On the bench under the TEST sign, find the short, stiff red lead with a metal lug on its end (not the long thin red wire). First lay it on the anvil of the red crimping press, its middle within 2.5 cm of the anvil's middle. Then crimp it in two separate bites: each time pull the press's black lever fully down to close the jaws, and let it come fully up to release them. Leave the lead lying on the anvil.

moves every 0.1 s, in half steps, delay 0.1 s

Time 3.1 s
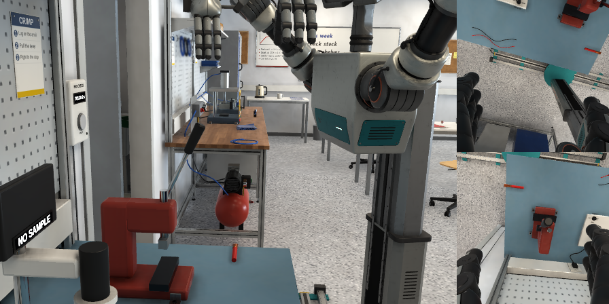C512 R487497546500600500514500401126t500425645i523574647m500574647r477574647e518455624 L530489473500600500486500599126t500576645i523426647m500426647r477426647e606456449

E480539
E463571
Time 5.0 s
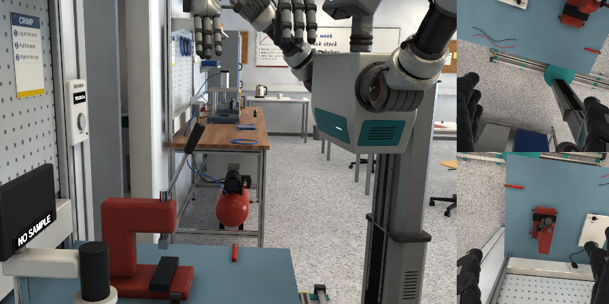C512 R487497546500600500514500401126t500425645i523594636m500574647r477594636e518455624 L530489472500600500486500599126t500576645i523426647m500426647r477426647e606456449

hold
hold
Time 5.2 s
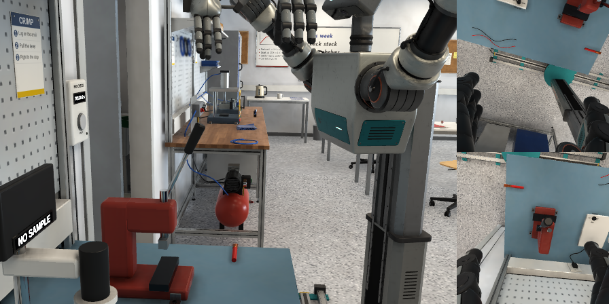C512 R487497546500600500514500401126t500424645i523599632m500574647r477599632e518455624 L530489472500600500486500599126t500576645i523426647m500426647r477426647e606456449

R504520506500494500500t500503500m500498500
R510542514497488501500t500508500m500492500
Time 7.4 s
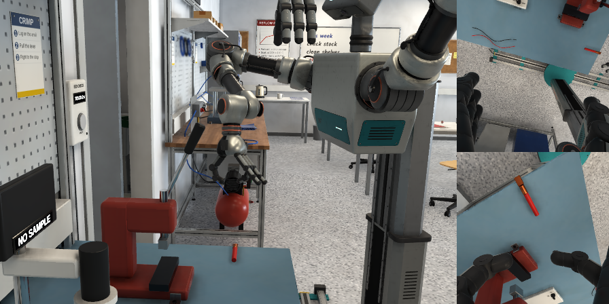C512 R506593578501597477590489457042t500468631i523599632m500528630r477599632e494501668 L530489472500600500486500599126t500576645i523426647m500426647r477426647e606456449

R515598529492474504500i500504496r500504496e502594535
R512598524494474504500i500502498r500502498e509604538
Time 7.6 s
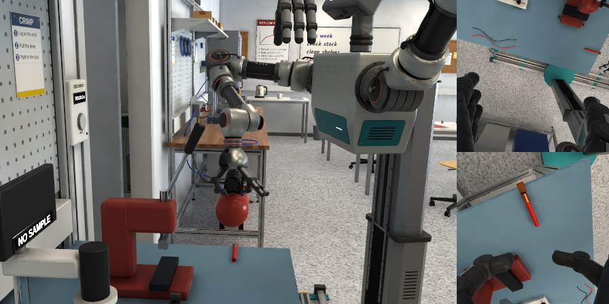C512 R508607582503597475595490470044t500468629i523600631m500530630r477600631e494510672 L530489472500600500486500599126t500576645i523426647m500426647r477426647e606456449

R509596516495476502500e515606533
R505592510495480502500e518594522
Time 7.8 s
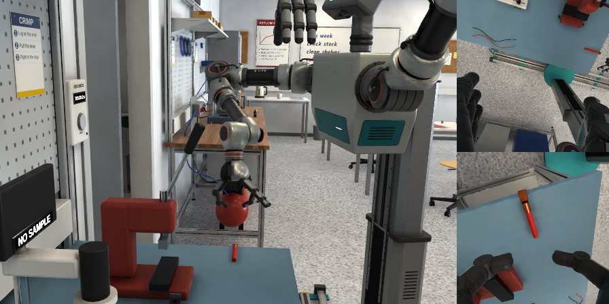C512 R509615584504596473597490477044t500468629i523602630m500530630r477602630e495521675 L530489472500600500486500599126t500576645i523426647m500426647r477426647e606456449

R502574505495484502500e517572513
R499554502497488503500e515558510
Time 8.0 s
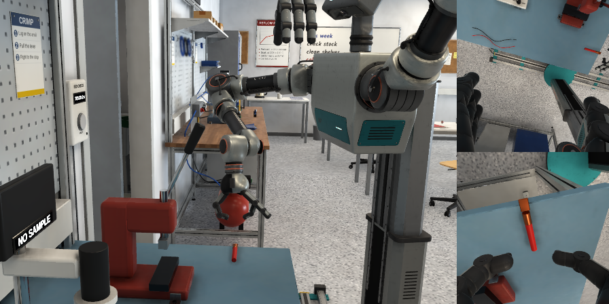C512 R510628586506596472599490488044t500468629i523602629m500530630r477602629e496532677 L530489473500600500486500599126t500576645i523426647m500426647r477426647e606456449

R498530499e510534508
Re504512506
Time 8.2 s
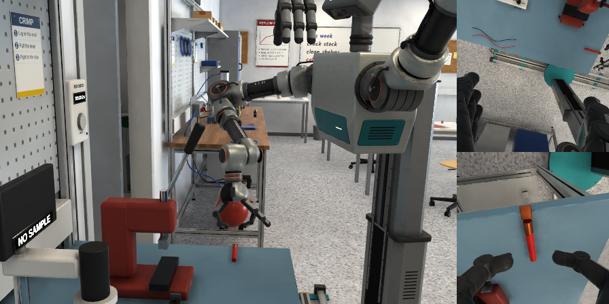C512 R510634586506595471599491493044t500468629i523602629m500530630r477602629e498538678 L530489472500600500486500599126t500576645i523426647m500426647r477426647e606456449

R500500500
R500500500500500500500
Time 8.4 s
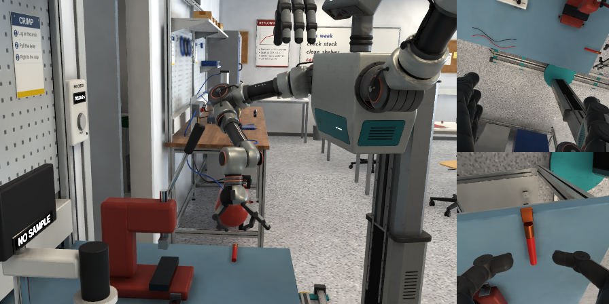C512 R510635586506595470599492494044t500468629i523602629m500530630r477602629e499540679 L530489472500600500486500599126t500576645i523426647m500426647r477426647e606456449

hold
R500502500t500504500m500497500
R503524499t500506500m500495500
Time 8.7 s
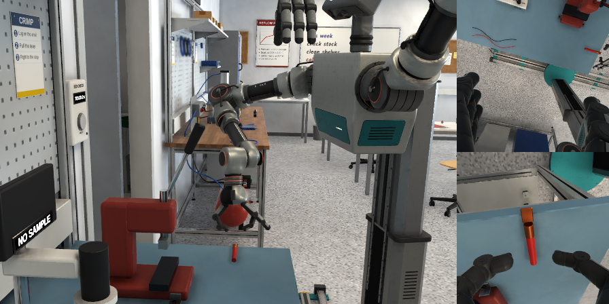C512 R510635586506595470599492494044t500468629i523602629m500530630r477602629e499540679 L530489472500600500486500599126t500576645i523426647m500426647r477426647e606456449

R503548499500498500500
R503558499t500502499m500497499
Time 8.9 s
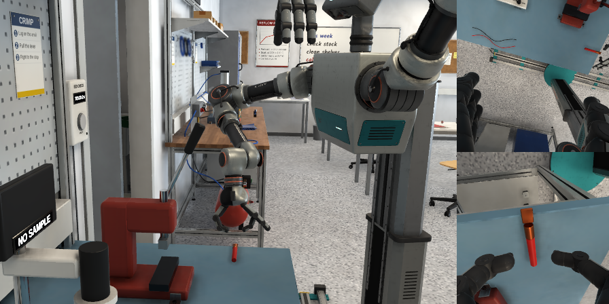C512 R510638586506595471599491494039t500471629i523602629m500528630r477602629e499541678 L530489472500600500486500599126t500576645i523426647m500426647r477426647e606456449

R503556499t500507497i500496503m500488495r500496503
R502546501t500499500i500501500m500499500r500501500
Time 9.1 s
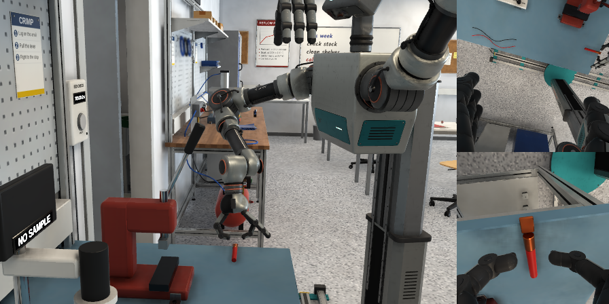C512 R511642586507595471599491495035t500473629i523602629m500526630r477602629e500545677 L531489472500600500486500599126t500576645i523426647m500426647r477426647e606456449

R502534501t500505499i500498502m500490497r500498502
R500520500t500499502i500502498m500504503r500502498
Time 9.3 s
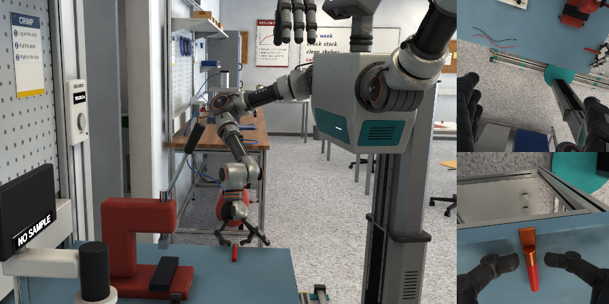C512 R511648586507595471599491495027t500475627i523600631m500520628r477600631e501549676 L530489472500600500486500599126t500576645i523426647m500426647r477426647e606456449

Rm500504502
Rt500497503
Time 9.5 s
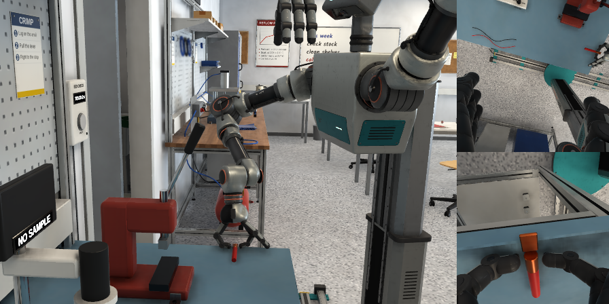C512 R511651586506595470600492495024t500477626i523601630m500518628r477601630e501550675 L530489472500600500486500599126t500576645i523426647m500426647r477426647e606456449

Rt500496504
R502508501t500500503m500497500
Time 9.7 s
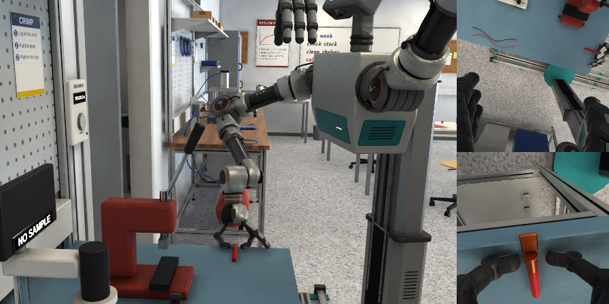C512 R511651586506595470600492495028t500477626i523602629m500523630r477602629e501550675 L531489472500600500486500599126t500576645i523426647m500426647r477426647e606456449

R502506501499500497500t500504503m500495500
R502504501
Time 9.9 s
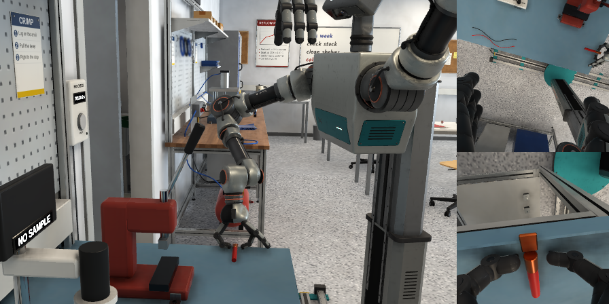C512 R511651586506595471600493495028t500477626i523602629m500523630r477602629e501550675 L531489472500600500486500599126t500576645i523426647m500426647r477426647e606456449

Rm500495500
R502504501t500502502m500495500
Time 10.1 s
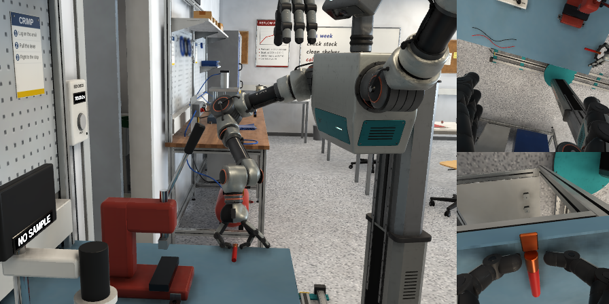C512 R511650586506595470600492495022t500479627i523602629m500519630r477602629e501550676 L531489472500600500486500599126t500576645i523426647m500426647r477426647e606456449

Rm500495500
Rt500502501m500495500
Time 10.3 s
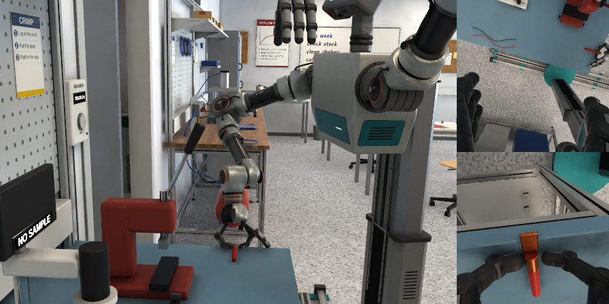C512 R510650586506595470600492495018t500481628i523602629m500517630r477602629e501550676 L530489472500600500486500599126t500576645i523426647m500426647r477426647e606456449

Rt500503501m500495500
Rt500503501m500495500
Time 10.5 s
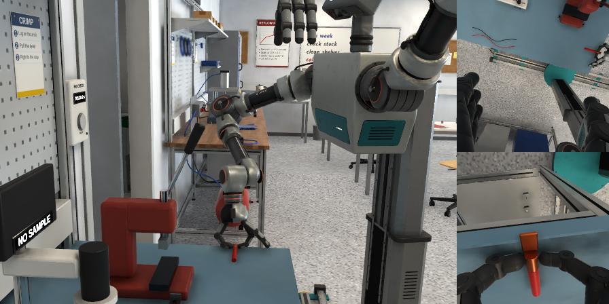C512 R510650586506595470600492495016t500481628i523602629m500514630r477602629e501550676 L531489472500600500486500599126t500576645i523426647m500426647r477426647e606456449

Rt500501499i500500501m500495497r500500501
Rt500508495i500498502m500484489r500498502
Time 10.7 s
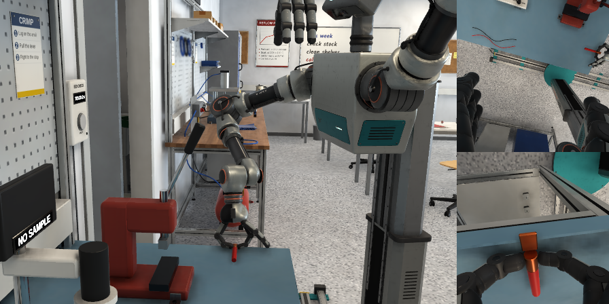C512 R510650586506595470600492495012t500482628i523602629m500512631r477602629e501550676 L531489472500600500486500599126t500576645i523426647m500426647r477426647e606456449

Rt500515491i500494505m500475481r500494505
R502500501t500517491i500494505m500474480r500494505
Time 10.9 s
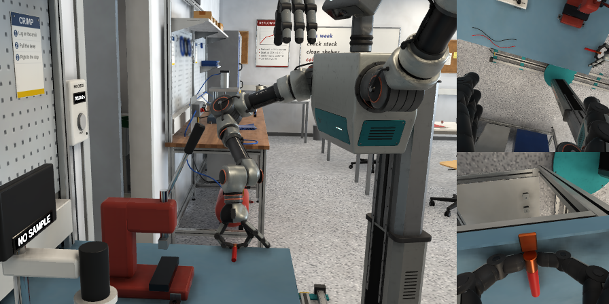C512 R511651586506595470600492495010t500483627i523601630m500510629r477601630e501550676 L531489472500600500486500599126t500576645i523426647m500426647r477426647e606456449

R502486501t500518491i500494505m500474481r500494505
R502470501497500501500t500516492i500494505m500475483r500494505
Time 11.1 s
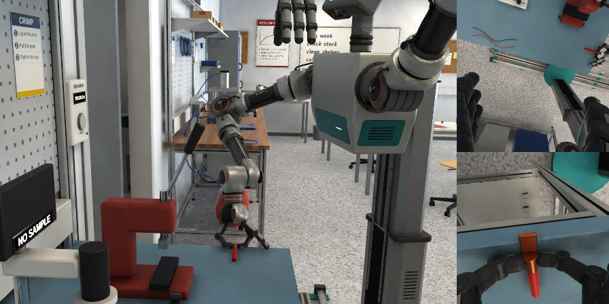C512 R511650586507595470600492495009t500484627i523598633m500510629r477597633e501550676 L530489472500600500486500599126t500576645i523426647m500426647r477426647e606456449

R500450500495500502500t500512494i500493505m500479487r500493505
R497438497493502502500t500509496i500493504m500483490r500493504
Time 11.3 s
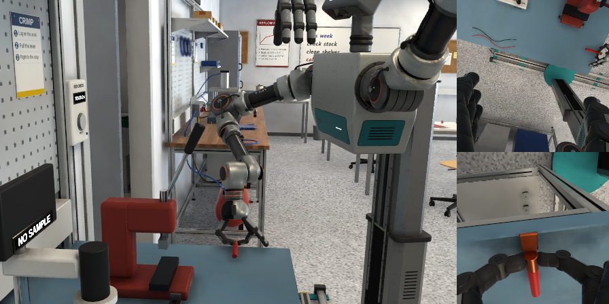C512 R511646586506595469600492495009t500484627i523594636m500511630r477594636e501549677 L530489472500600500486500599126t500576645i523426647m500426647r477426647e606456449

R490436481491502501500t500507497i500493504m500486492r500493504
R483444459489500502500i500493504r500493504
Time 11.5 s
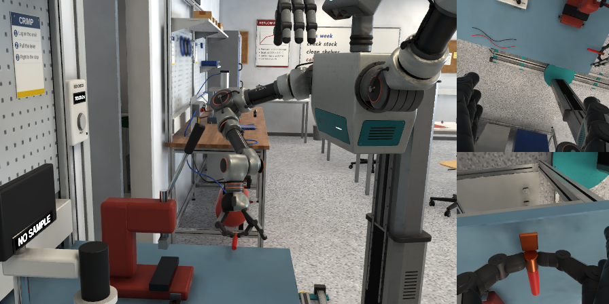C512 R510639585505594466600493494009t500484628i523589639m500511630r477589639e501545680 L530489472500600500486500599126t500576645i523426647m500426647r477426647e606456449

R471466434488500504500i500493504r500493504
R463486416487500506500i500493504r500493504
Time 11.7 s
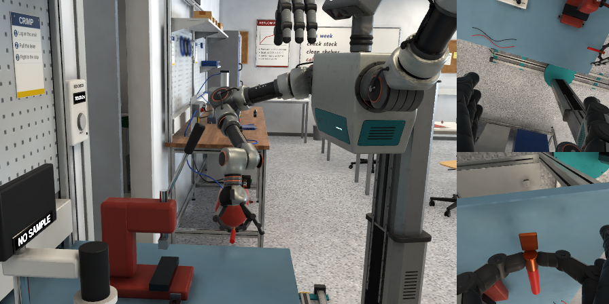C512 R509634582504593463600493495009t500483628i523587641m500511630r477586641e500543679 L531489473500600500486500599126t500576645i523426647m500426647r477426647e606456449

R460498408485500505500t500509495i500494503m500485491r500494503
R458500407486500503500t500511493i500495502m500482488
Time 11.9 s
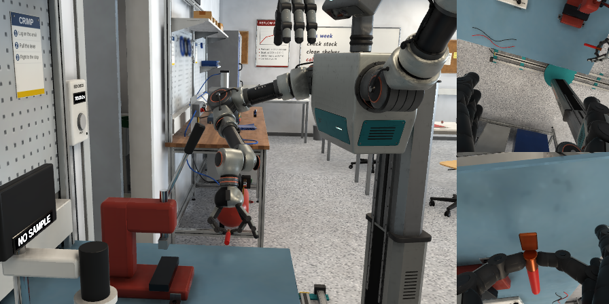C512 R504633570502591458600495495009t500483628i523581644m500511630r477581644e498543674 L530489472500600500486500599126t500576645i523426647m500426647r477426647e606456449

R458502407486502503500t500513492m500480486
R461500406485502505500t500515491m500477484
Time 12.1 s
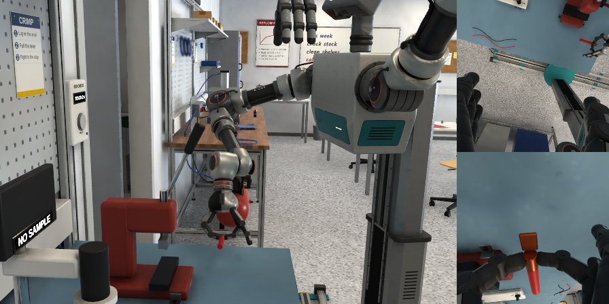C512 R499633560501588453600496495009t500484628i523578645m500511630r477579645e497545667 L530489472500600500486500599126t500576645i523426647m500426647r477426647e606456449

R462500409487500506500t500516490m500475481r500499500
R460500412487500506500t500518488m500473478
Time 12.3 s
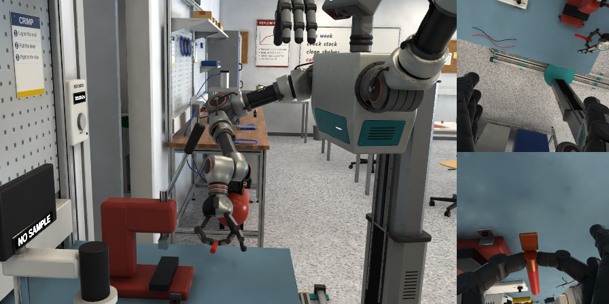C512 R495633549500586449600497495009t500484628i523577645m500511630r477578645e496547659 L530489472500600500486500599126t500576645i523426647m500426647r477426647e606456449

R467502428488502504500
R477502447490502503500m500473479
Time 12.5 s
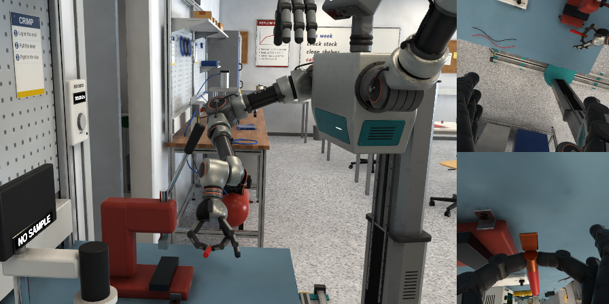C512 R491633540498584445600499495009t500484628i523577645m500511630r477577645e496549652 L530489472500600500486500599126t500576645i523426647m500426647r477426647e606456449

R487500472t500517489
hold
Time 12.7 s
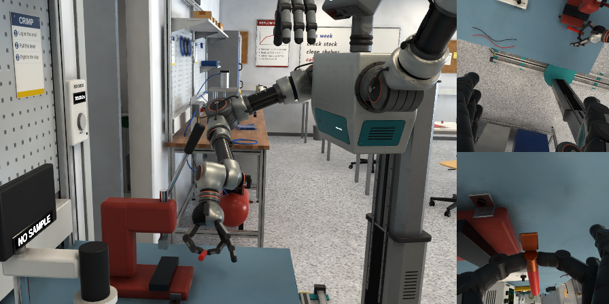C512 R488633535498582443600499494009t500484628i523577645m500511630r477578645e497550647 L530489472500600500486500599126t500576645i523426647m500426647r477426647e606456449

R500500500499500502500t500516490m500474481
Rt500513492i500498501m500479485r500497501
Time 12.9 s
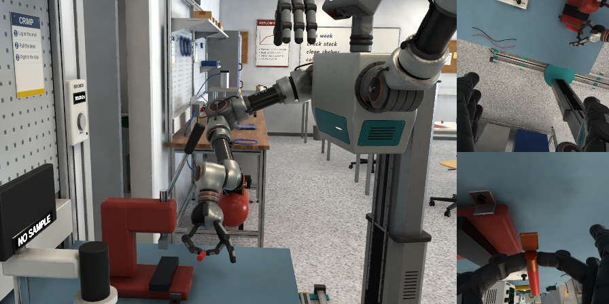C512 R488633535497582443600499494009t500484628i523577645m500511630r477578645e497550646 L530489472500600500486500599126t500576645i523426647m500426647r477426647e606456449

Rt500509495i500495502m500484490r500495502
R496500500t500507496i500497501m500486492r500497501
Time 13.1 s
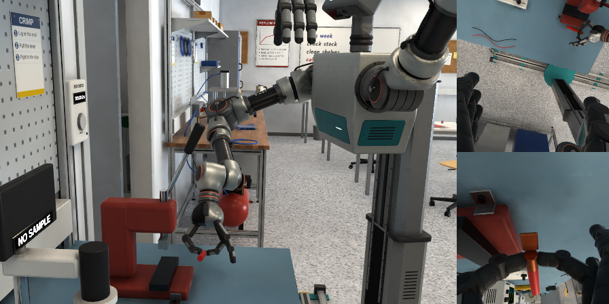C512 R488633535497582443600500494009t500484628i523576646m500511630r477576645e497551646 L530489473500600500486500599126t500576645i523426647m500426647r477426647e606456449

R478500502i500501500r500501500
R456502505
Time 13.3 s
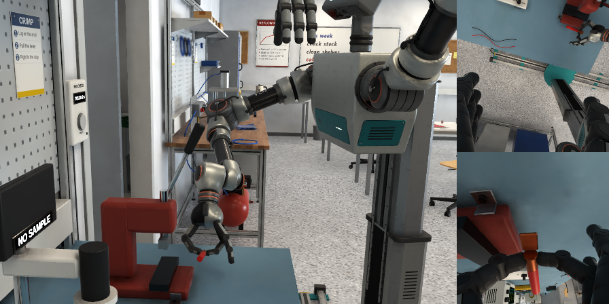C512 R488633535497582443600500494009t500484628i523574646m500511630r477574646e497551646 L530489472500600500486500599126t500576645i523426647m500426647r477426647e606456449

R441502508
R435500508e489460479
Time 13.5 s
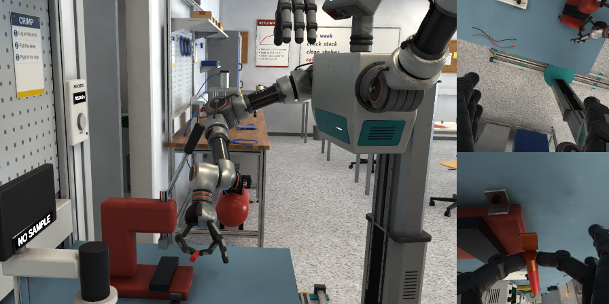C512 R482633535497582443600500494009t500483628i523576646m500511630r477576646e496549645 L531489472500600500486500599126t500576645i523426647m500426647r477426647e606456449

R433500507
R434502505t500509495i500501499m500485491r500501500
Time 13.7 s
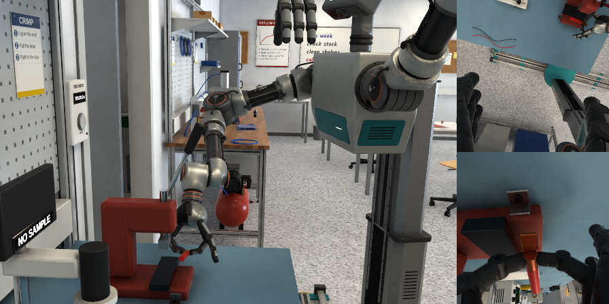C512 R474633536497582442600500494009t500483628i523577646m500511630r477576646e495545643 L530489473500600500486500599126t500576645i523426647m500426647r477426647e606456449

R444506500m500486492
R460510493t500510494m500484490
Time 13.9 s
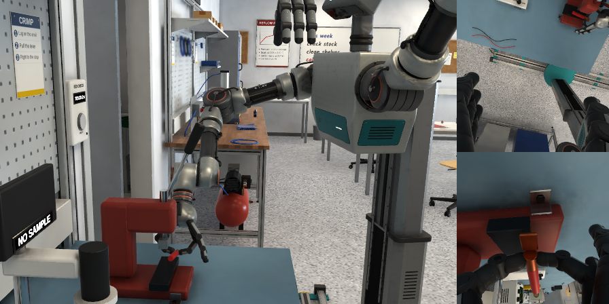C512 R469634537497582442600500494009t500483628i523577646m500511630r477577646e494541640 L530489472500600500486500599126t500576645i523426647m500426647r477426647e606456449

R478516490t500512493m500481488
R492516488m500482488r500499500
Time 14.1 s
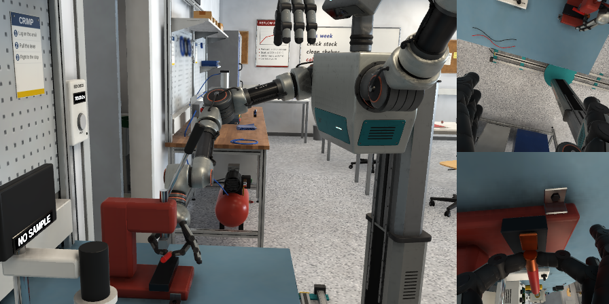C512 R464635536497582442600500495009t500483628i523577645m500511630r477578646e495541637 L530489472500600500486500599126t500576645i523426647m500426647r477426647e606456449

R498514489t500510495i500499501m500485491
R500514489t500508496m500487493
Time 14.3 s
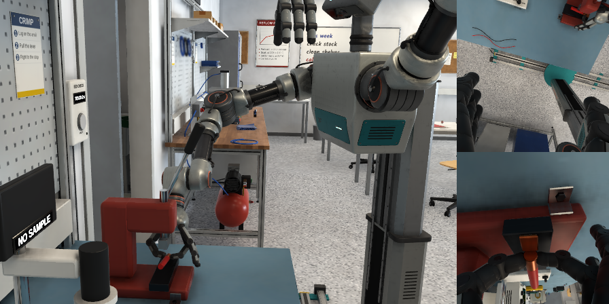C512 R463636535497582443600500494009t500484628i523577645m500511630r477577646e496543635 L530489472500600500486500599126t500576645i523426647m500426647r477426647e606456449

hold
Rm500486492r500501500
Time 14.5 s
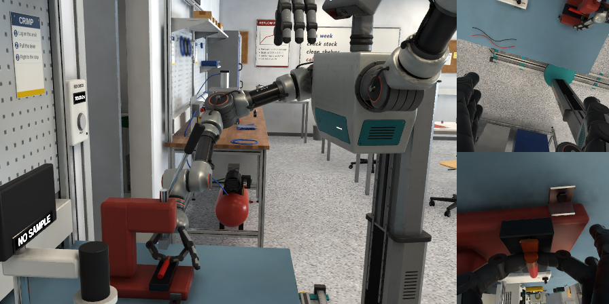C512 R463638534497582443600500494010t500484628i523577646m500511631r477576646e496544633 L531489472500600500486500599126t500576645i523426647m500426647r477426647e606456449

Rt500510494i500501499m500483489
Rt500512493m500481487
Rt500510495m500484490
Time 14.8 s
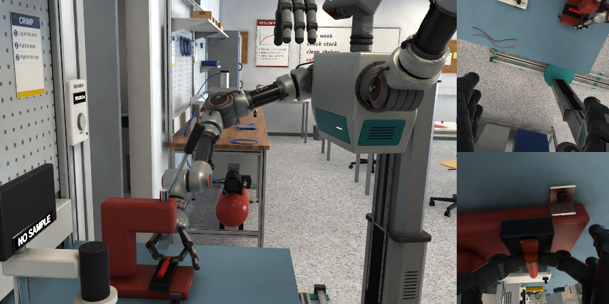C512 R463638534497582443600500494010t500484628i523577646m500511631r477577646e496544633 L531489472500600500486500599126t500576645i523426647m500426647r477426647e606456449

Rt500503498i500500501m500494497
Rt500499500i500499501m500500501
Rt500498500m500501500
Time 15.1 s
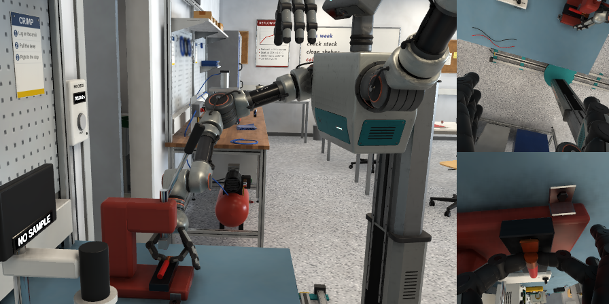C512 R463638534497582443600500494010t500484628i523578645m500511631r477577646e496544633 L531489472500600500486500599126t500576645i523426647m500426647r477426647e606456449

Rt500498500m500502500
R500502500t500498500m500503500
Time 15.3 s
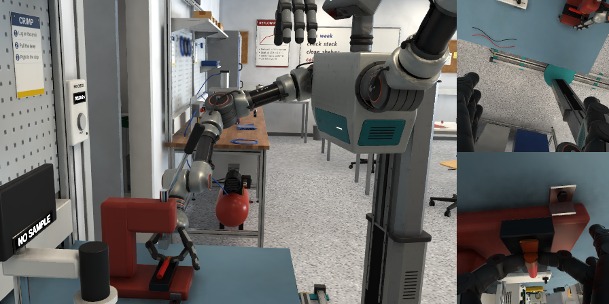C512 R463638534497582443600500494012t500482628i523577646m500512631r477577646e496544633 L531489472500600500486500599126t500576645i523426647m500426647r477426647e606456449

R500500500t500494500i500505498m500508500r500504498
Rt500488501i500514492m500515500r500513493
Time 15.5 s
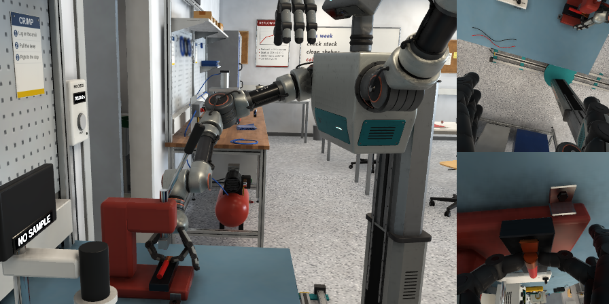C512 R463638534497582443600500494015t500481628i523577646m500513630r477578646e496544633 L530489472500600500486500599126t500576645i523426647m500426647r477426647e606456449

R499496502t500483503i500518490m500522500r500514492
R501488513t500481509i500517489m500527505r500514492
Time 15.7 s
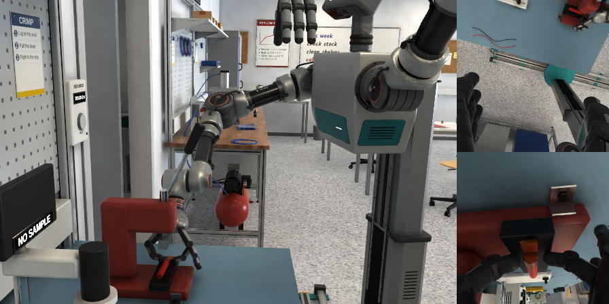C512 R463638534497582443600500494030t500475628i523585642m500522630r477585642e496544633 L530489472500600500486500599126t500576645i523426647m500426647r477426647e606456449

R502476529t500480515i500512491m500519512r500512491
R503464544t500486513i500505496m500508513r500511492e483460551
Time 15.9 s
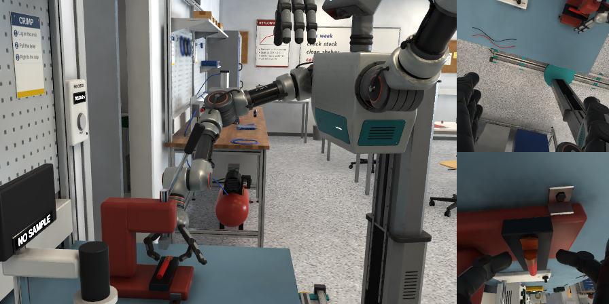C512 R463636536497582443600500494058t500463634i523596635m500539634r477593637e496543634 L530489472500600500486500599126t500576645i523426647m500426647r477426647e606456449

R506452552497498501500t500494508i500504497m500503510e482454564
R516434549492498505500
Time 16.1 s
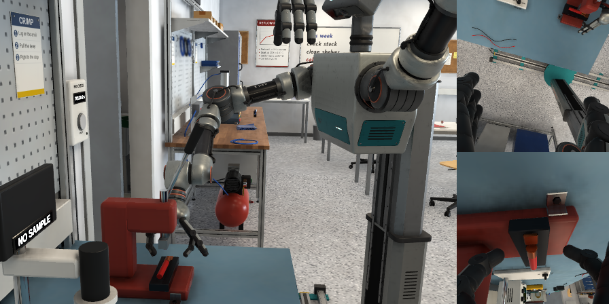C512 R464631541496582443600501494073t500454642i523598634m500545643r477600632e494539640 L530489472500600500486500599126t500576645i523426647m500426647r477426647e606456449

R524420543485496507500i500504496r500502498
R533412538479494509500t500502500
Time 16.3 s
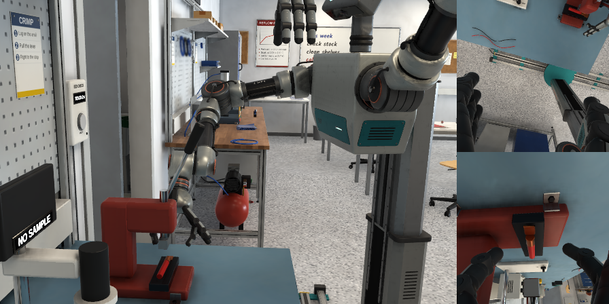C512 R466624546494580440600503495076t500452645i523599633m500546646r477602630e492535649 L530489472500600500486500599126t500576645i523426647m500426647r477426647e606456449

R534408534479494511500t500501500i500504496
R534404530476494512500i500504496
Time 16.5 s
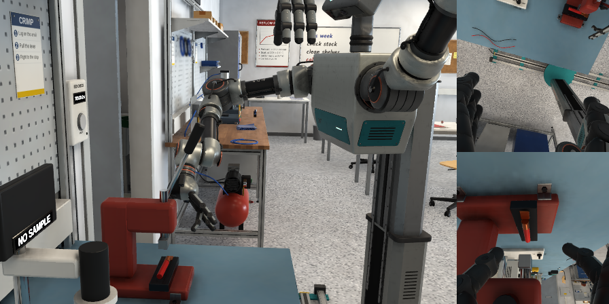C512 R469614550492575434600507497074t500453645i523599633m500545646r477602629e493533660 L530489472500600500486500599126t500576645i523426647m500426647r477426647e606456449

R532402523474494514500i500504496
R528402517473494515500
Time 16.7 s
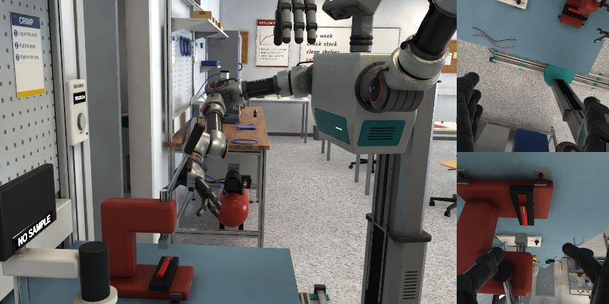C512 R473603553490568428599512498074t500453645i523599633m500545646r477602629e495534671 L530489472500600500486500599126t500576645i523426647m500426647r477426647e606456449

R524400511470492517500
R521400506468492516500
